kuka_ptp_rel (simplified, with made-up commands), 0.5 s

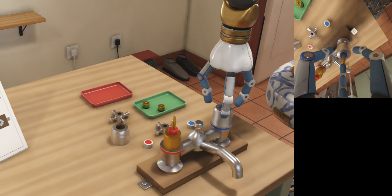R joints -7 17 2 114 0 48 -105, 458 65 123, 1 1 -100, -42 91 0, 58, tips 0 -37 146, 32 18 147, -32 19 146. Torso joints 491. Camera 970 633 556, -42 -76 -50, -88 47 4

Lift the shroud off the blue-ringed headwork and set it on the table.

PTP_REL {A1 -0.01, A2 2.11, A3 0.15, A4 1.24, A5 -0.19, A6 -3.36, A7 0.28}
GRIP(57.5)
